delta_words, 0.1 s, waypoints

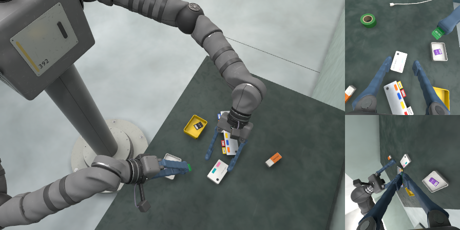R 17 776 235, 78 58 23, -56 81 -17, 1. L 143 835 277, -27 79 -55, -87 4 49, 64. Camera 897, -2 88 48, 100 2 0

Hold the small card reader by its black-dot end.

R left 4 up 3 near 9 tipnear 1 cw 2 close 1 L left 12 down 1 near 37 tipaway 2 cw 8 tipright 1
